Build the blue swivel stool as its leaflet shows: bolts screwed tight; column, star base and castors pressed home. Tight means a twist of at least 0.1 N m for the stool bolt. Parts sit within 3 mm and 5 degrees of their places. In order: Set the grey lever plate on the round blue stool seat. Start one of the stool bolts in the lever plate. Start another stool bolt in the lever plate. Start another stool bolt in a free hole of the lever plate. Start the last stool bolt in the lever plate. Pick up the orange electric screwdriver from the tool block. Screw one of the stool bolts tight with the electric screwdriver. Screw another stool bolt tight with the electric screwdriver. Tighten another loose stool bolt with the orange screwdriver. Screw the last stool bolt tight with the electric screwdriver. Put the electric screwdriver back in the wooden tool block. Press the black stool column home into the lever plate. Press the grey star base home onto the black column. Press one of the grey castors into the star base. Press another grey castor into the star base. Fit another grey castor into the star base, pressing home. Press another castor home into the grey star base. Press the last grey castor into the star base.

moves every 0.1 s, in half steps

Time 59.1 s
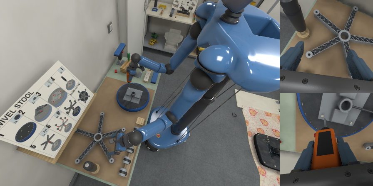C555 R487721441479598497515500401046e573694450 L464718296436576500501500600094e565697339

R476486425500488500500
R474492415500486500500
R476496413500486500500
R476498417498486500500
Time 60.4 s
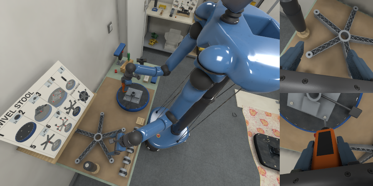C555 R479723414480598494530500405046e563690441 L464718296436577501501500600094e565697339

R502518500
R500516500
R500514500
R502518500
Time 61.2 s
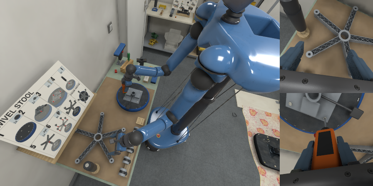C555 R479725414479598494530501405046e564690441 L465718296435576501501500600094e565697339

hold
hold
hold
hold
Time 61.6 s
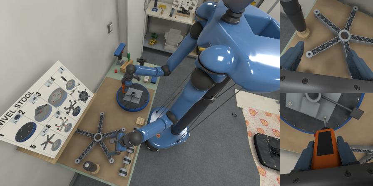C555 R479725414479598494530501405046e564690441 L465718296435576501501500600094e565697339

R500522500
hold
hold
R500520502498500500500
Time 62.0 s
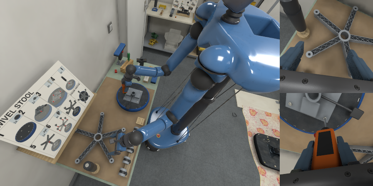C555 R479726414479598494530501405046e564690441 L465718296435576501501500600094e565697339

R500520502
hold
R500520500
hold
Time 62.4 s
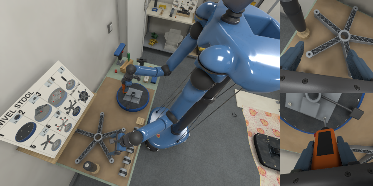C555 R479726414479598494530501405046e564690441 L465718296435576501501500600094e565697339

R500520500
hold
hold
R500520502
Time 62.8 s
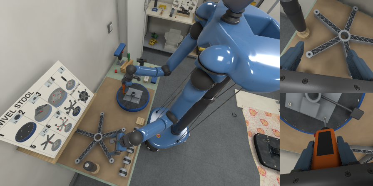C555 R479726414479598494530501405046e564690441 L465718296435576501501500600094e565697339

hold
R500520500
hold
hold
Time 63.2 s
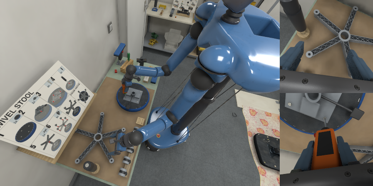C555 R479727414479598494530501405046e565690441 L465718296435576501501500600094e565697339

hold
R500518502
R500520502
hold
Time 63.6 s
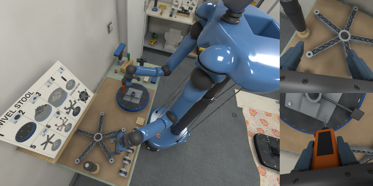C555 R479727414479598494532501405046e565690441 L465718296435576501501500600094e565697339

hold
hold
hold
R500510502498500498500
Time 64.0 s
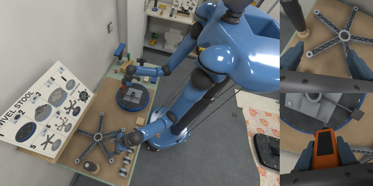C555 R479727414479598494532501405046e565690441 L465718296435576501501500600094e565697339

R500502502498494498500
R500494500
R500486500
R504472498
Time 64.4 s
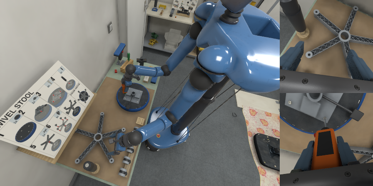C555 R479726414480598492534500406046e564690441 L464718296436577500501500600094e565697339

R512464497500498500500
R537468488502494502500
R565476481500492502500
R581486476500492500500
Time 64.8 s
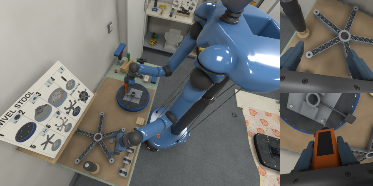C555 R485720412480598493537501407046e569692441 L464718296436577500501500600094e565697339

R587494474500492498500
R587502476500490498500
R581506478500490500500
R557514483500494500500
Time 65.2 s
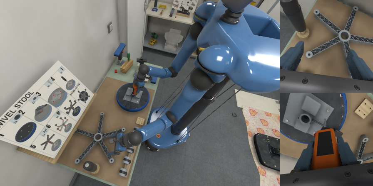C555 R505720406480598491544501410046e582696443 L464718296436577501501500600094e565697339

R530518490500496500500
R510512497
hold
hold
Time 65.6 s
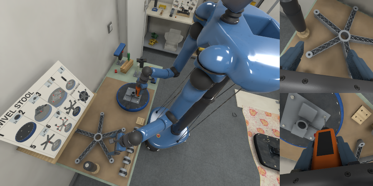C555 R509722405481598491546501411046e585697445 L464718296436577500501500600094e565697339

hold
R500506500
R500514500500500498500
R502518500
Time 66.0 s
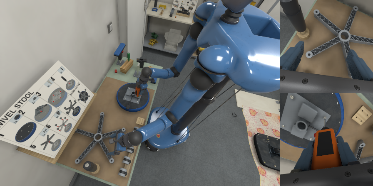C555 R509724405481598491546500411046e585697445 L464718296436576501501500600094e565697339

R500518500
R502516500
R502520500
hold
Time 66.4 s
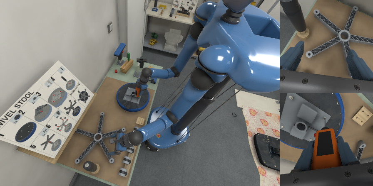C555 R509725405481598491546501411046e586697445 L465718296435576501501500600094e565697339

hold
hold
hold
R500518502
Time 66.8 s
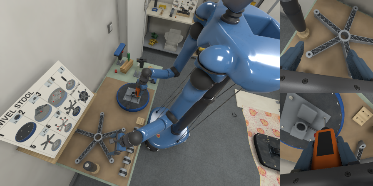C555 R509726405481598491546501411046e586697445 L465718296436576501501500600094e565697339

hold
hold
R500520500
hold
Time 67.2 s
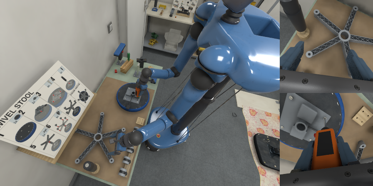C555 R509726405481598491546501411046e586697445 L465718296435576501501500600094e565697339

hold
hold
hold
hold
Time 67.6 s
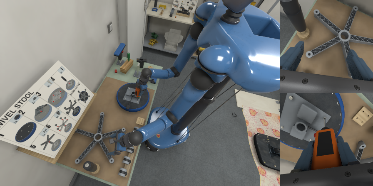C555 R509726405481598491546501411046e586697445 L465718296435576501501500600094e565697339

hold
hold
R500518502
hold
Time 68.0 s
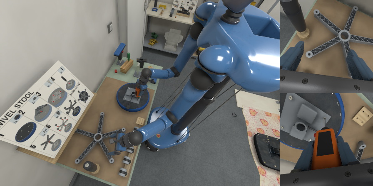C555 R509726405481598491546500411046e586697445 L465718296435576501501500600094e565697339

hold
R502518500
hold
hold
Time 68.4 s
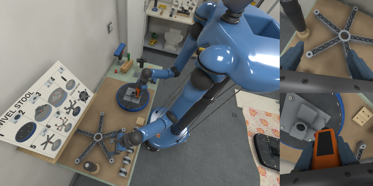C555 R509726405481598491546501411046e586697445 L465718296435576500501500600094e565697339

hold
hold
R500516502
hold
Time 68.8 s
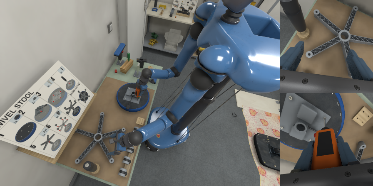C555 R509727405481598491546501411046e586697445 L465718296436576501501500600094e565697339

R500516500
hold
hold
hold
